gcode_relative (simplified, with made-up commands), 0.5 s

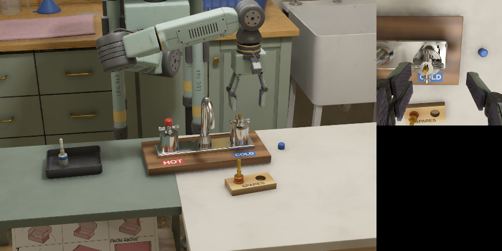R 566 214 156, 0 0 -100, -7 100 0, 69. Camera 2087 -123 838, -89 10 -44, 12 99 -2

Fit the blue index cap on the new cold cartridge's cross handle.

G91 G1 X-5.7 Y86.2 Z-43.2
